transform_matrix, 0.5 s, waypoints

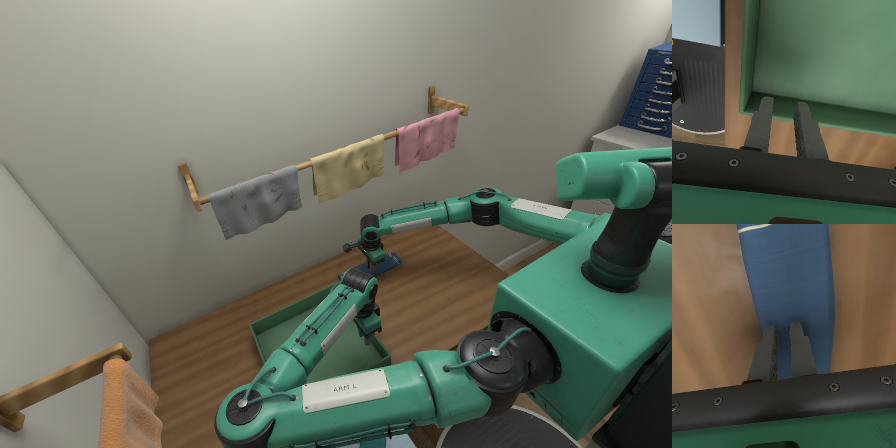R 698 99 819, 10 0 -99, 99 -2 10, 13. L 397 311 913, 1 0 -100, 100 -2 1, 22. Base. Camera -103 559 1730, 74 -32 -60, -48 -87 -13
right matrix: 0.017 0.994 0.105 0.698 1.000 -0.017 0.003 0.099 0.005 0.105 -0.995 0.819; gripper: 0.013
left matrix: 0.024 1.000 0.005 0.397 1.000 -0.024 -0.001 0.311 -0.001 0.005 -1.000 0.913; gripper: 0.022
base: 0.000 0.000 0.000

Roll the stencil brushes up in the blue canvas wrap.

right matrix: 0.016 0.993 0.117 0.709 1.000 -0.017 0.007 0.099 0.009 0.117 -0.993 0.818
